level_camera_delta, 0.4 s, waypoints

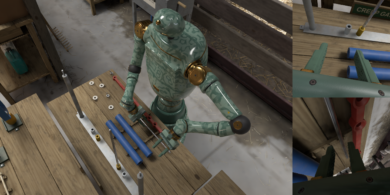R 0 1357 774, 57 77 -30, 74 -32 59, 26. L 71 1216 516, -67 62 -42, -53 0 85, 52. Base. Camera 1443, 0 81 59, 100 -1 0

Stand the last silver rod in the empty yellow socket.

R510565512499500500500 L500500500 B500500500
